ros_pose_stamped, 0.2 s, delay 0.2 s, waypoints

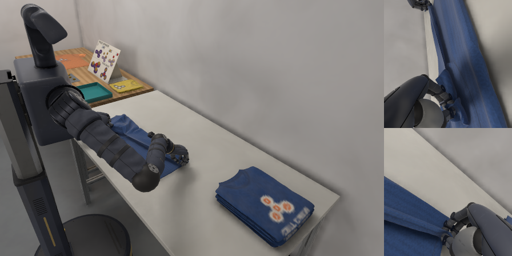R 513 -193 32, 10 1 -100, 99 12 10, 0, tips 18 47 121, 23 59 126, 4 55 124, -12 53 122, -28 54 109. L 316 287 47, 53 44 -72, -64 77 0, 0, tips 17 -44 122, 22 -57 125, 8 -53 123, -10 -43 56, -22 -42 51. Base. Camera -37 -1074 876, 49 70 -52, 83 -55 5
right_pose: {position: {x: 0.5132, y: -0.1931, z: 0.0320}, orientation: {x: 0.661, y: 0.749, z: 0.035, w: 0.034}}
right_gripper: {position: 0.0000}
right_thumb: {thumb_x: 0.0180, thumb_y: 0.0466, thumb_z: 0.1208}
right_index: {index_x: 0.0233, index_y: 0.0594, index_z: 0.1257}
right_middle: {middle_x: 0.0041, middle_y: 0.0552, middle_z: 0.1239}
right_ring: {ring_x: -0.0123, ring_y: 0.0526, ring_z: 0.1219}
right_little: {little_x: -0.0278, little_y: 0.0544, little_z: 0.1094}
left_pose: {position: {x: 0.3165, y: 0.2870, z: 0.0470}, orientation: {x: -0.314, y: 0.873, z: 0.127, w: 0.352}}
left_gripper: {position: 0.0000}
left_thumb: {thumb_x: 0.0175, thumb_y: -0.0441, thumb_z: 0.1222}
left_index: {index_x: 0.0222, index_y: -0.0573, index_z: 0.1254}
left_middle: {middle_x: 0.0079, middle_y: -0.0528, middle_z: 0.1233}
left_ring: {ring_x: -0.0099, ring_y: -0.0432, ring_z: 0.0561}
left_little: {little_x: -0.0219, little_y: -0.0420, little_z: 0.0513}
base: {forward: 0.0000, left: 0.0000, turn_left: 0.000}

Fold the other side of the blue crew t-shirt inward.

right_pose: {position: {x: 0.5134, y: -0.1931, z: 0.0317}, orientation: {x: 0.660, y: 0.749, z: 0.035, w: 0.034}}
right_thumb: {thumb_x: 0.0191, thumb_y: 0.0675, thumb_z: 0.1095}
right_index: {index_x: 0.0201, index_y: 0.0397, index_z: 0.1175}
right_middle: {middle_x: 0.0045, middle_y: 0.0506, middle_z: 0.1218}
right_ring: {ring_x: -0.0123, ring_y: 0.0525, ring_z: 0.1219}
right_little: {little_x: -0.0277, little_y: 0.0544, little_z: 0.1094}
left_pose: {position: {x: 0.3157, y: 0.2866, z: 0.0455}, orientation: {x: -0.313, y: 0.873, z: 0.128, w: 0.352}}
left_thumb: {thumb_x: 0.0191, thumb_y: -0.0699, thumb_z: 0.1085}
left_index: {index_x: 0.0199, index_y: -0.0399, index_z: 0.1179}
left_middle: {middle_x: 0.0053, middle_y: -0.0412, middle_z: 0.1171}
left_ring: {ring_x: -0.0106, ring_y: -0.0421, ring_z: 0.0566}
left_little: {little_x: -0.0214, little_y: -0.0413, little_z: 0.0515}
base: {forward: 0.0001, left: 0.0000, turn_left: 0.000}
